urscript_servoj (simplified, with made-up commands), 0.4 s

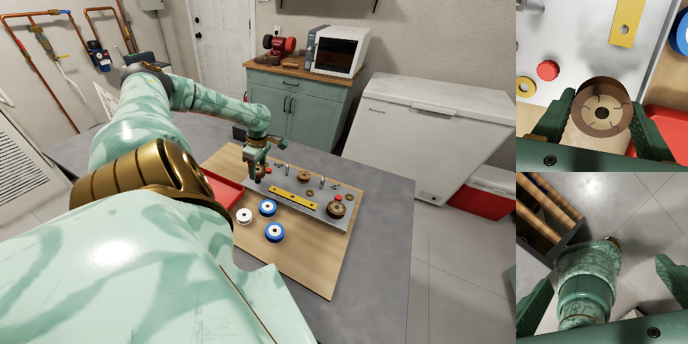R joints 79 46 -80 124 -139 117 -142, 374 -171 163, 0 0 -100, 0 -100 0, 110. L joints 21 94 -44 95 112 -72 -34, 327 571 74, 1 -1 -100, -84 -55 0, 57. Torso joints 391. Base. Head 64 42. Camera 85 75 574, 32 66 -68, 90 -44 0
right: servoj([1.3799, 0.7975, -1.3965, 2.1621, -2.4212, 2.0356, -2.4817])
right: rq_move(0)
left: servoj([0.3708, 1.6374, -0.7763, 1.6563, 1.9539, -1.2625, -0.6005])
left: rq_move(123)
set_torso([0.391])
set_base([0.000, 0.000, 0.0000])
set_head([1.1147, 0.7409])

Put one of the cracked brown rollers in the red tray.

right: servoj([1.3751, 0.7976, -1.3983, 2.1611, -2.4239, 2.0316, -2.4807])
left: servoj([0.4310, 1.8821, -0.9212, 1.8436, 2.0602, -1.1311, -0.4762])
left: rq_move(146)
set_torso([0.393])
set_base([0.000, 0.000, 0.0001])
